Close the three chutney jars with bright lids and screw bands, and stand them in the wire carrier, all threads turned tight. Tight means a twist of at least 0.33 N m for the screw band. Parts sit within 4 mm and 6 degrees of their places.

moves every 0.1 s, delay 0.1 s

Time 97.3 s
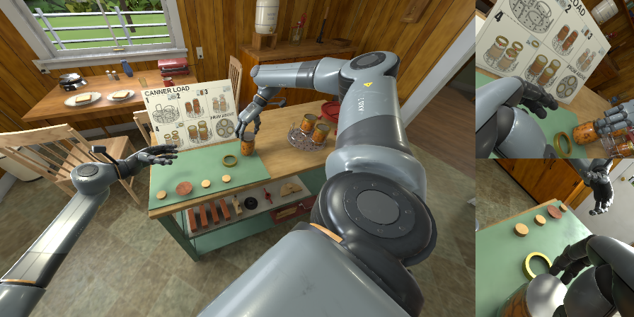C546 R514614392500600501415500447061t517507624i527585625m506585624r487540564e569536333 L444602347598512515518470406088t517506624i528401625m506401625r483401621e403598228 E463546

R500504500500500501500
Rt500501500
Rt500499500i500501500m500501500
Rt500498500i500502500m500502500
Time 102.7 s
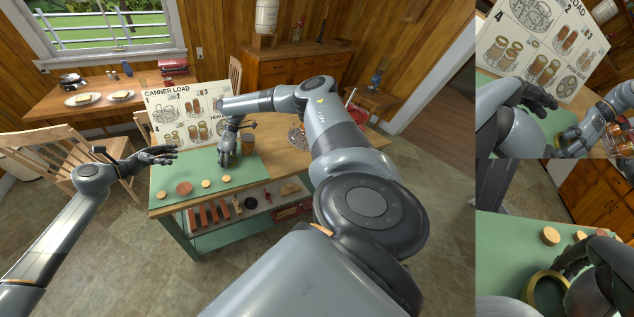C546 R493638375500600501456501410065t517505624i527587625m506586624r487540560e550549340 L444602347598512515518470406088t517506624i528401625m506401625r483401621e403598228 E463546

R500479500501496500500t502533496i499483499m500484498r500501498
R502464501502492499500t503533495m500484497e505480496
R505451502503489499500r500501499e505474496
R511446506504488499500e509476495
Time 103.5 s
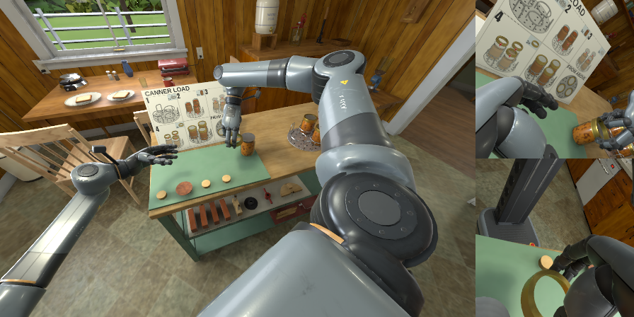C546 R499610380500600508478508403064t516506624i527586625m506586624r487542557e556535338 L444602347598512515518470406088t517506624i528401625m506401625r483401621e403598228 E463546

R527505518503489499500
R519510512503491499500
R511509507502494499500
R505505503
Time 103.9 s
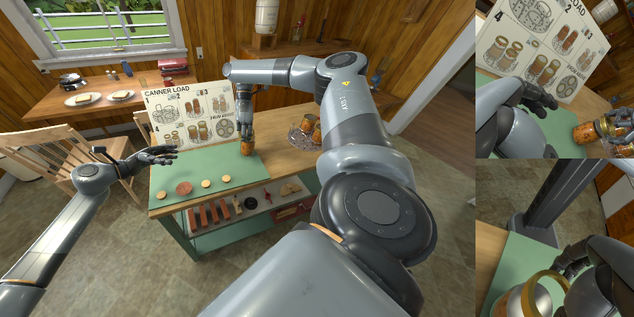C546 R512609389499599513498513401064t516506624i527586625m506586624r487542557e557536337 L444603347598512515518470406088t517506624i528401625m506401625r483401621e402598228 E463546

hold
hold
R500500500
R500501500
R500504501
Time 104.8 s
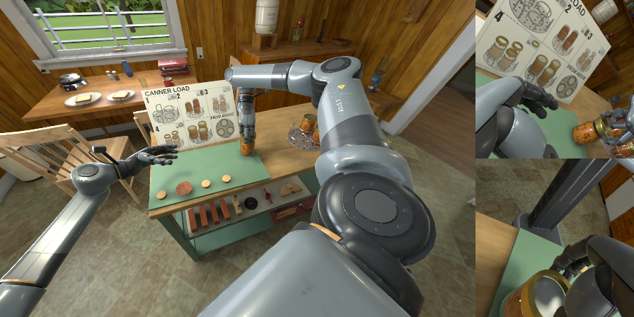C546 R514613391499599513500513401064t516506624i527586625m506586624r487542557e556539338 L444603347598512515518470406088t517506624i528401625m506401625r483401621e403598228 E463546

R500504503498500500500
R500503504495500500500
R500503503492500500500
R500504502492500500500
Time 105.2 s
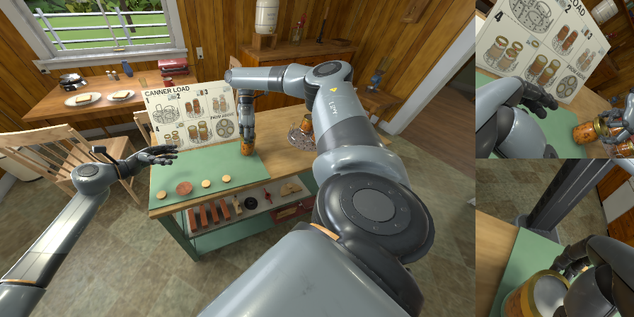C546 R514614392499600509500509400064t517506624i527587625m506586624r486543556e552541340 L444602347598512515518470406088t517506624i528401625m506401625r483401621e402598228 E463546

R500504501494500500500
R500502501497500500500
hold
R501502499
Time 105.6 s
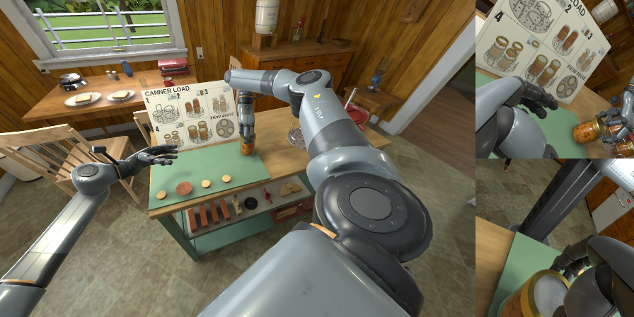C546 R514615392499600499500499400064t517506624i527586625m506586624r486543556e545546341 L444603347598512515518470406088t517506624i528401625m506401625r483401621e403598228 E463546

hold
hold
R500502500499502500500
R500503500499513500500
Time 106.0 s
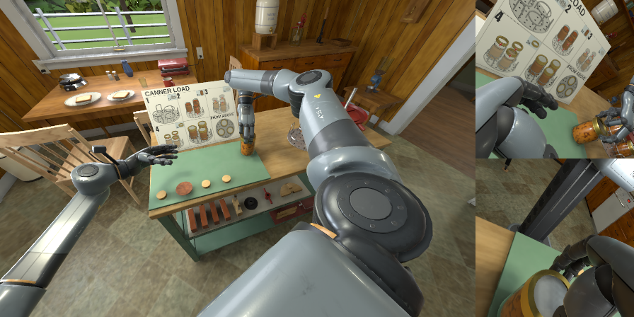C546 R514615392499600499500499400064t517506624i527586625m506586624r486543556e546546341 L444603347598512515518470406088t517506624i528401625m506401625r483401621e403598228 E463546

R500503500499526500500
R501504499499539499500
R501504499499547499500
R501503499498551500500
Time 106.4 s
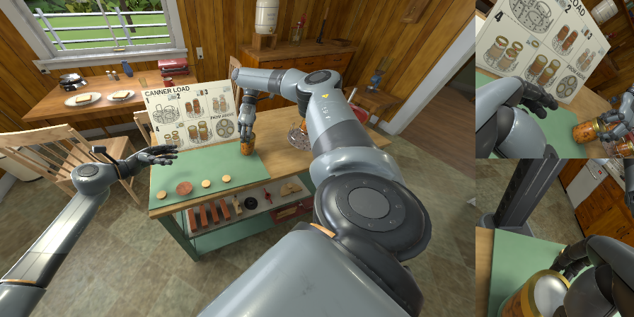C546 R514616392499600500465499407064t516506624i527586625m506586624r486543556e553545340 L444602347598512515518470406088t517506624i528401625m506401625r483401621e403598228 E463546

R501504500498552500500
R501504499498552500500
R501504499499552500500
R501505499499552500500
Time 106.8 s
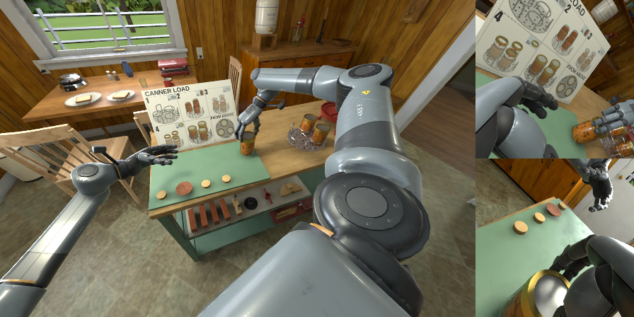C546 R514616392500600499410500457064t516506624i527586625m506586624r486543556e572539333 L443602347598512515518470406088t517506624i528401625m506401625r483401621e402598228 E463546

R502505499498552500500
R502505498498549500500
R501505499500545500500
R502506499502538499500
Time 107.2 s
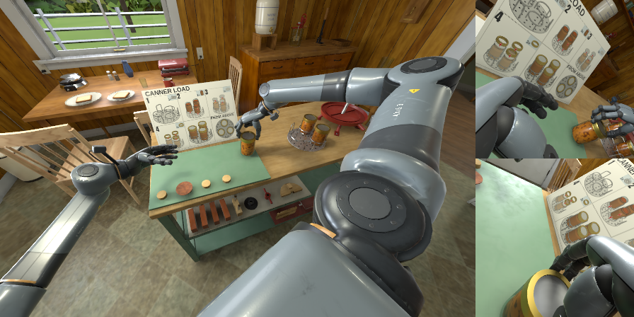C546 R514616393500600499405501532064t516506624i527586625m506586624r486543556e587534322 L444602347598512515518470406088t517506624i528401625m506401625r483401621e403598229 E463546

R501506498502536499500
R501506497500540499500
R499506497497550501500
R499506498497555502500
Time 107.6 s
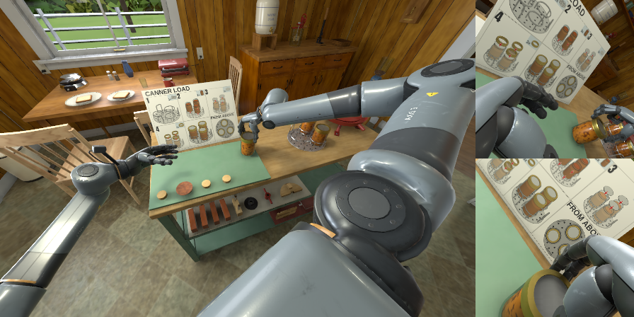C546 R515616393502600501432500574064t517506624i527586625m506586624r486543556e592534317 L444602347598512515518470406088t517506624i528401625m506401625r483401621e403598229 E463546

R499506498499554501500
R499506498499553500500
R499506499498552499500
R500506499497552499500
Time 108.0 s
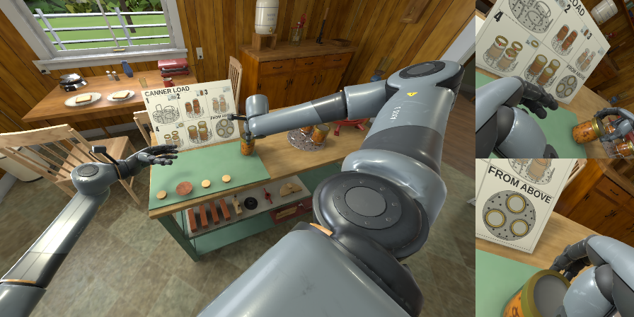C546 R514616393498600500515500599064t516506624i527586625m506586624r486543556e586536324 L444602347598512515518470406088t517506624i528401625m506401625r483401621e402598229 E463546

R500506499497551499500
R500506499498551499500
R500505498498552499500
R500505498497550499500
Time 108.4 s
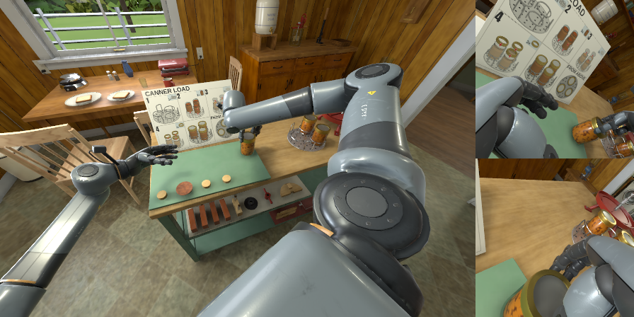C546 R514616393498600501580501560064t517506624i527586625m506585624r486543556e571540334 L444602347598512515518470406088t517506624i528401625m506401625r483401621e403598228 E463546

R500505499497546499500
R500505499498539500500
R500505498499523500500
hold
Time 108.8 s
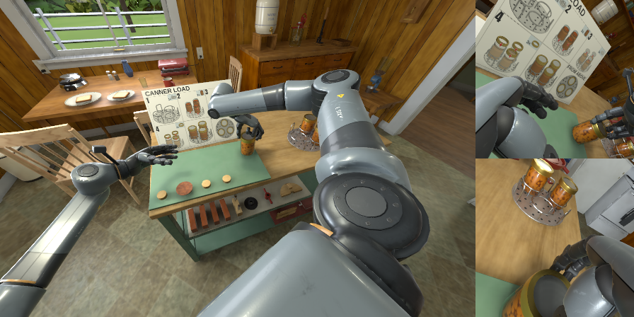C546 R514616392499600500600501502064t517506624i527586625m506585624r486543556e558545339 L444602347598512515518470406088t517506624i528401625m506401625r483401621e403598228 E463546

R500505499
hold
R500503499499498501500 Lt500501500i500498500m500498500r500498500
R500494499499491501500 L500500501
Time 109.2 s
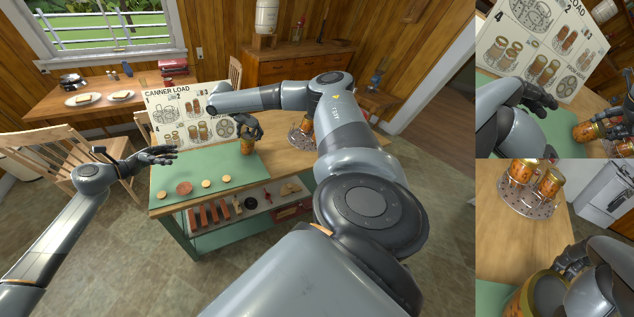C546 R514616392500600500599500489064t517506624i527586625m506585624r486543556e556546339 L444602347598512515518470406088t517506624i528401625m506401625r483401621e403598228 E463546

R496484496500481501500 L501498501501500500500t500501500
R484472486501469501500e518481492 L501496500502500500500
R472465473501458501500e518479491 L501495498502500501500
R465464466501451501500e519483490 L500495498503500501500
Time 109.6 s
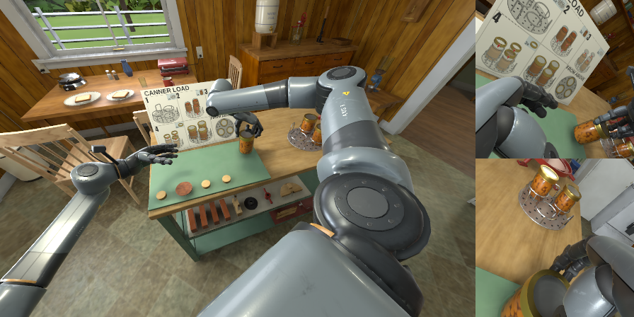C546 R512612390499600499599501510064t517506624i527586625m506586624r486543556e561541336 L444602347598512515518471406091t517507624i529399625m506399625r483399621e403598227 E463546

R462467465500447501500e519485489 L501494499503499500500
R461471466500446501500e518487489 L502494501503499500500
R461474466500447501500e517491490 L503493501503500501500
R460474464500446501500e515492490 L505493501503500501500
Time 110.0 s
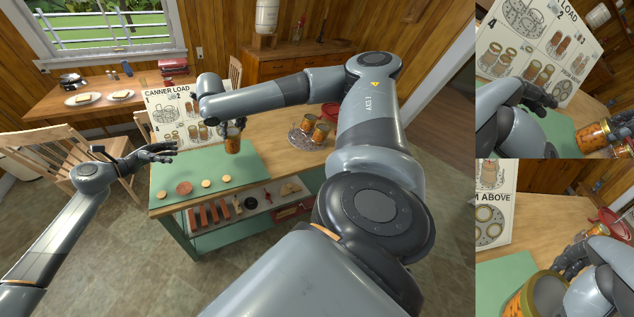C546 R497598377499600499565501576064t517506624i527586625m506586624r486543556e569534333 L444600347598512516519474405092t517507624i529399625m506399625r483399621e403599228 E463546

R460475464500446502500e515491489 L506493501503500500500
R464479468500446502500t501533495 L508495502503500500500
R470485474500446502500 L510497502
R479492482500446502500 L511500502502500500500
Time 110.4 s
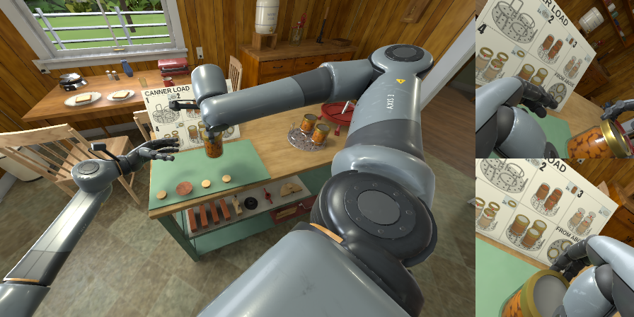C546 R478587359500600499478501597064t517506624i527586625m506586624r486543556e576531329 L447597348598512517519480404092t517507624i529399625m506399625r483399621e404599229 E463546

R487496489500447502500 L511501502503500500500
R494498495499452502500 L509501502503499501500
R498497500499456502500 L508500501503499501500
R499497502499458502500 L507500501502500500500
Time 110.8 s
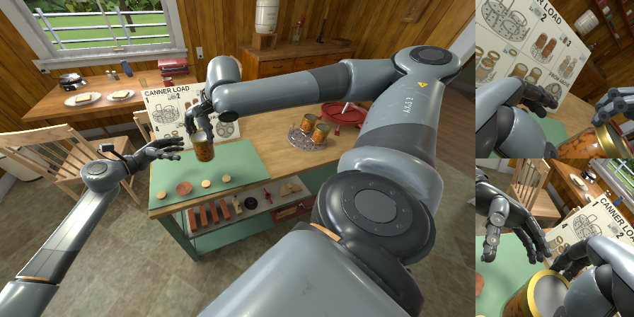C546 R472585353501600500415501553064t516506624i527586625m506586624r486543556e582531324 L451597349598512518520483403092t517507624i529399625m506399625r483399621e405601229 E463546

R500498502500458502500e490498506 L506500501502500500500
R500498501500457502500 L506501501502500501500
R499497501499452501500e477509518 L506501501503500501500
R499497500499448501500 L506501500503500500500
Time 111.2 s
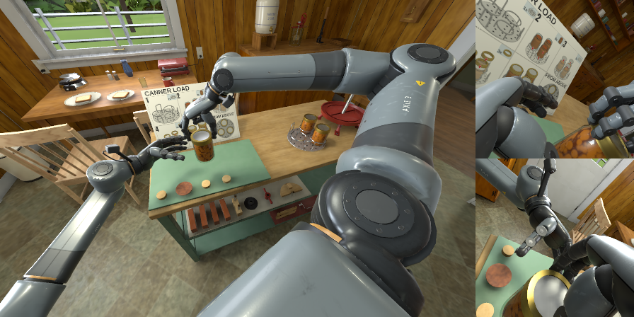C546 R472585354500600501400500490064t516506624i527586625m506586624r486543556e579531326 L454597350597513518520487403092t517507624i529399625m506399625r483399621e407602230 E463546

R499497500499446501500 L506501501503500500500
R499497500499445501500t504533495 L506500501503500500500
R499498500499445500500e450512519 L505500500503500500500
R499498500500446500500 L504500499503500500500
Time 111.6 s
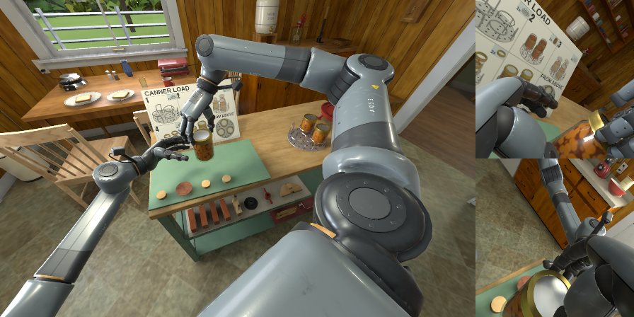C546 R472585354499600500439500421064t516506624i527586625m506586624r486543556e563537335 L457597350597512519520491402092t517507624i529399625m506399625r483399621e409604230 E463546

R499498499500449500500e453503509 L503500499503500501500
R499499499500454499500 L503500500
R500498499500466499500 L503500500502500500500
R500499499500478499500e483500500
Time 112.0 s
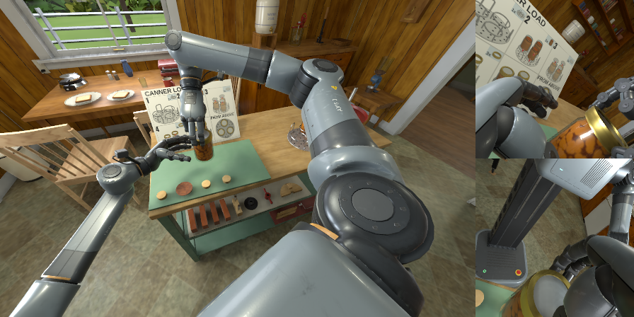C546 R471585354498600500511500401064t517506624i527586625m506586624r486543556e544540340 L458598351597512519520495402092t517507624i529399625m506399625r483399621e411605230 E463546

R501499500500489499500
hold
hold
hold
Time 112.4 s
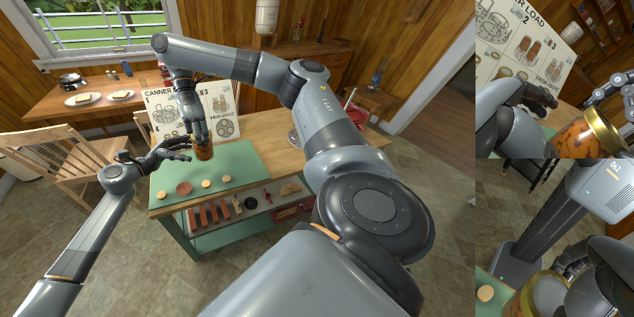C546 R471585354499600499532500405064t517506624i527586625m506586624r486543556e539540340 L459598351597512520520496402092t517507624i529399625m506399625r483399621e412606230 E463546

R500498499500500500500 L510497500
L520496501500500501500
L527498503
L530502505
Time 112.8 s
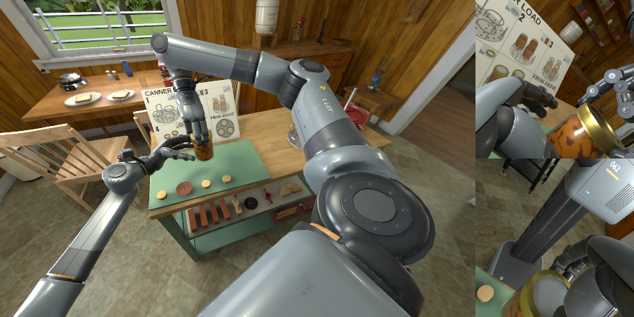C546 R471585354499600499532500405064t517506624i527586625m506586624r486543556e539540340 L463597351597512520520496402092t517507624i529399625m506399625r483399621e412606231 E463546

L528503505
L523503504t500497500i500503500m500503500r500502500
L516502502t500497501i500502501m500501500r500504500
L510501501t500488502i500507501m500504500
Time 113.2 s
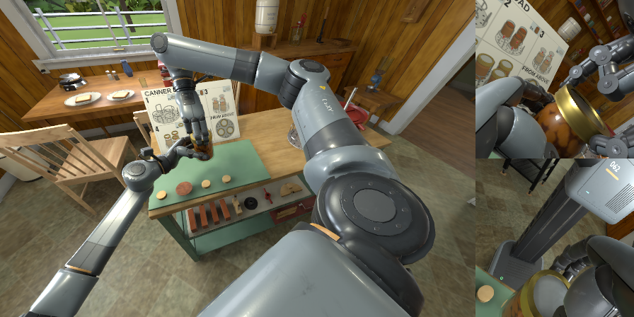C546 R471585354499600499532499405064t517506624i527586625m506586624r486543556e539540340 L473598353597513519520496402091t517507624i529399625m506399625r483399621e416606234 E463546

L505500500t500499500i500501500m500501500
Lt500493501i500504500m500503500
Lt500488501i500506501m500504501
Lt501485501i499508501m500505500r500505500
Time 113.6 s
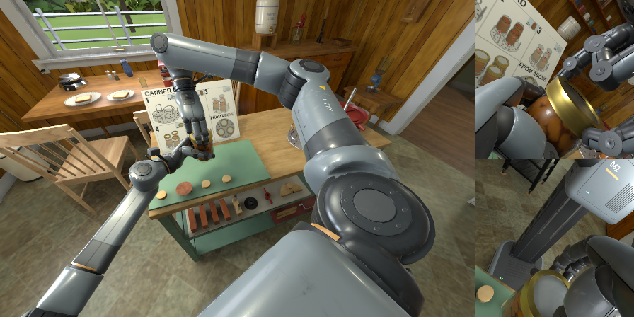C546 R471585354499600499532499405064t517506624i527587625m506586624r486543556e539540340 L477599354597513520520496402080t517500625i528404625m506403625r483403621e417607235 E463546

Lt500510498i500497499
Li501494499m500508500r501509500
Lm500512500r501512500
Lm500512500r501512500
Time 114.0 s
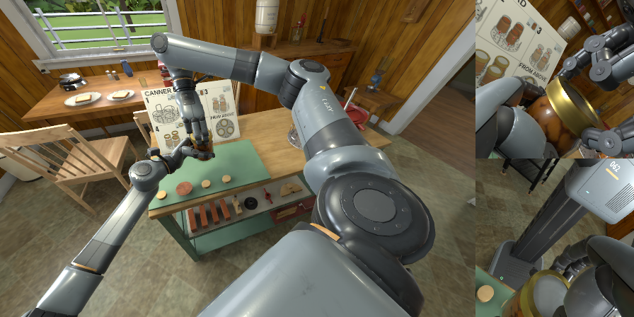C546 R471585354499600499532500405064t517506624i527586625m506586624r486543556e539540340 L477599354597513520520496402077t517501625i528405625m506409625r483409621e417607235 E463546

Li500499500m500512500r501512500
Lt500492501i500504500m500500499r500499500
Lt501478502i499512501m500502499
Lt501467500i499518501m500504498
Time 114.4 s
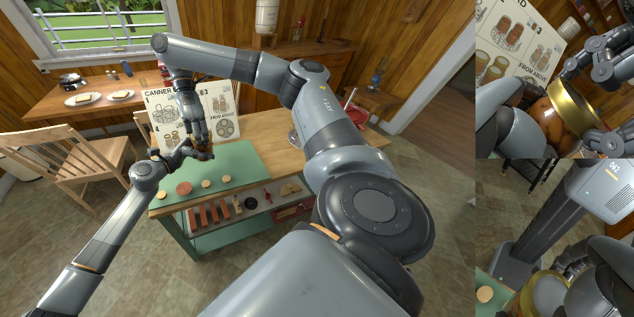C546 R471585353499600499532499405064t517506624i527587625m506586624r486543556e539540340 L477599354597513520520496402076t517505624i528402625m506423625r484419621e417607235 E463546

Lt501471498i499516501m500507499r500504499
Lt501478496i499513499m500511498r500507499
Lt502480496i499514498m500513497r501507499
Lt501481497i499512499r501507500
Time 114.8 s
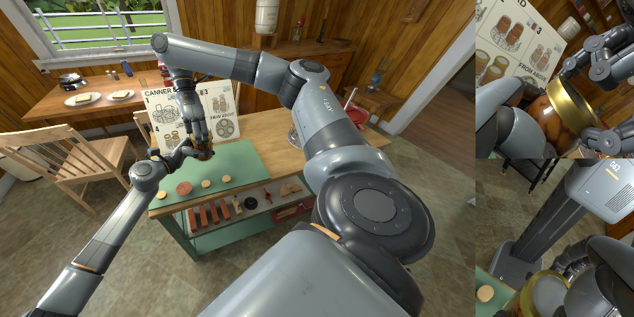C546 R471585354499600499532500405064t517506624i527587625m506586624r486543556e539540340 L477598354597513520520496402050t517485624i527415626m506422624r484417621e417607235 E463546

Li500507500r501507500
Lm500509498r500507500
R500499500500502500500
R500499499500515500500
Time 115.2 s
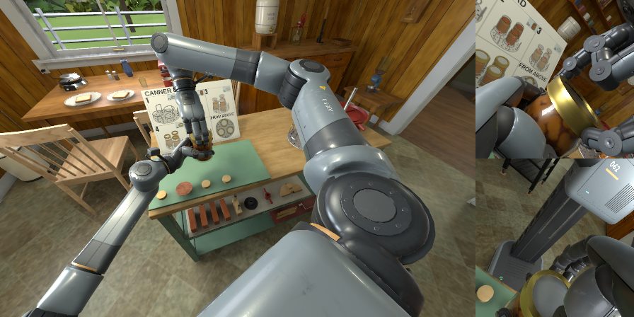C546 R471585354499600499532499405064t517506624i527587625m506586624r486543556e539540340 L477598354597513520520496402046t517485624i527419625m506425624r484419621e417607235 E463546

R501498499500530499500
R501498499500541499500e530494497
R501499499500547500500
R501498499500549500500
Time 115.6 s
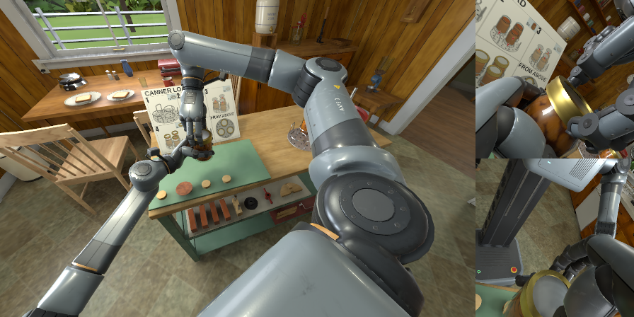C546 R471585353500600499484499401064t516506624i527587625m506586624r486543556e547539339 L477598354597512519520497402047t516485624i527419625m506425624r484419621e417607235 E463546

R501498499499550499500e545489486
R500499499500550499500t503532496
R500499499500550499500
R501499499500550500500
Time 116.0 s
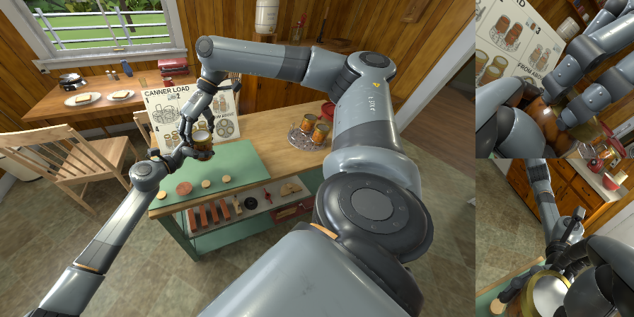C546 R471585354500600499427499432064t516506624i527587625m506586624r486543556e566535334 L478598354597512519520497402047t516485624i527419625m506425624r484419621e417607235 E463546

R501499499501550499500
R501500499501547499500
R501500499500545499500
R500500499500544499500
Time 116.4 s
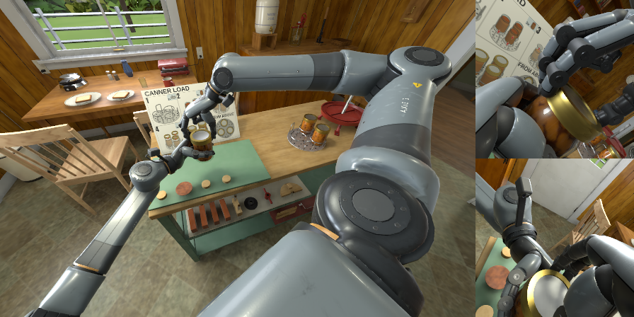C546 R471585354499600499400499507064t516506624i527587625m506586624r486543556e580532326 L478599354597512519520496402047t517485624i527419625m506425624r484419622e417607235 E463546

R500500499500543499500
R500500498500544498500e495498503 Lt502481498i500507500m500509497r500507498
R500500498500547498500
R500500498500547498500
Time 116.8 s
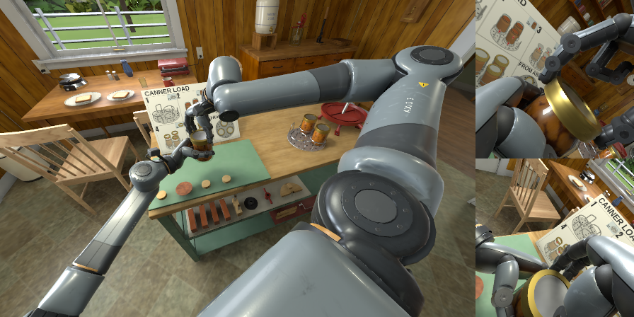C546 R471585354499600499426500567064t516506624i527587625m506586624r486543556e582531324 L477599354597512520520496402047t518485624i527419625m506425624r484420621e417607235 E463546

R500500499500542498500
R500500499500536498500
R500500499500529499500
R500500499500524499500e477498510
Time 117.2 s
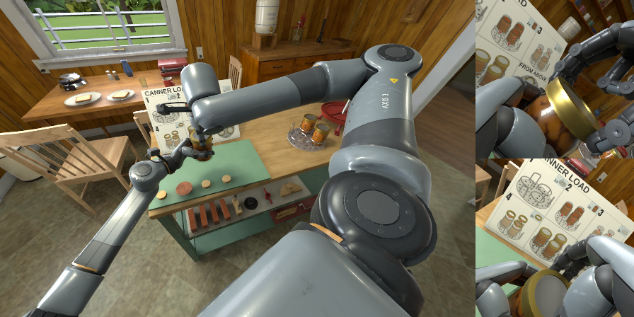C546 R471585354499600499477501597064t516506624i527587625m506586624r486543556e572532330 L477599354597512520520496402046t518485624i527419625m506425624r484420621e417607235 E463546

R500499499500523498500
R500500499500523498500
R500500499501523499500
R500500499501523499500t507533495e478498506 L500499500
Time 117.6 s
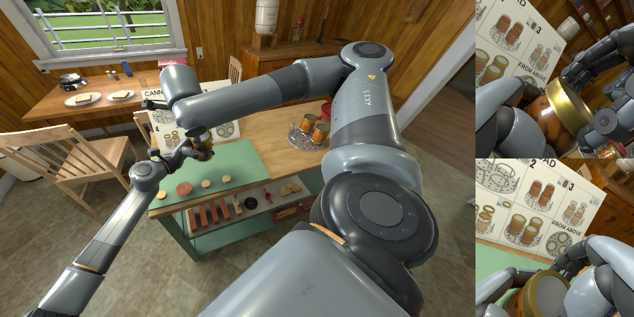C546 R471586354499600499512501599064t513506624i527586625m506586624r486543556e562531334 L477599354597512519520496402046t517485624i527419625m506425624r484420621e417607235 E463546

R501500500500524499500
R501499500500521499500 Lt502481498i501507500
R500498499500495500500t511533496m499483497 L500499499500500500500i501508500
Rt513533496m499483497 Li501508500
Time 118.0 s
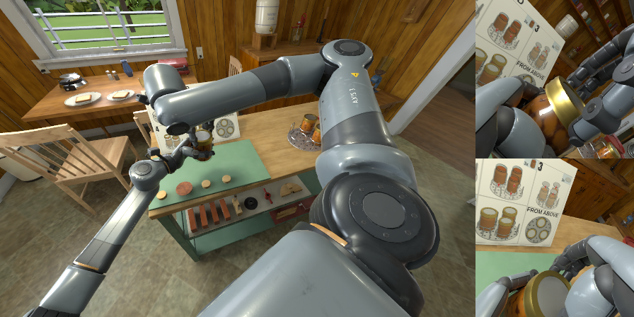C546 R471585354499600499537501593063t511506623i527586625m506586625r486543556e554531336 L478599354598512517518496402045t516484623i527418625m506427624r484420620e418607236 E463546

Li501508500r500506500
Li501508500r500506500
Li501508500r500506499
L500500500t501487499i501505500m500505498r500505499
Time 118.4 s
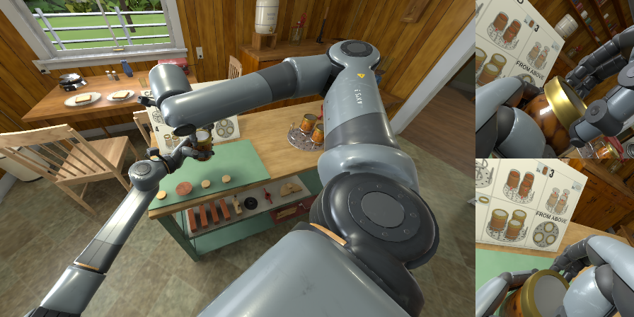C546 R471585354499600499528501596064t517506624i527586625m506585625r486543556e557531336 L478599354598512517518496402045t516484624i527418625m506427624r484420621e418607236 E463546

Lt500496500i500502500m500502500r500501500
Lt500501500i500499500m500499500r500499500
Lt500501500i500499500m500499500r500499500
Lt500501500i500499500m500498500r500498500
